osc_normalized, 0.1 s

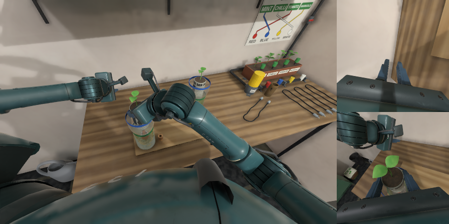R 378 198 997, 32 70 -63, 91 -41 1, 53. L 523 386 949, 78 25 -58, -53 -23 -82, 22. Base. Head 14 48. Camera 106 20 1325, 65 17 -75, 25 -97 0

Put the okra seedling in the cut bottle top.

[0.003, 0.000, -0.052, 0.000, 0.000, 0.000, 0.12, 0.000, 0.000, 0.000, 0.000, 0.000, 0.000, 0.60, 0.000, 0.000, 0.000, 0.000, 0.000]
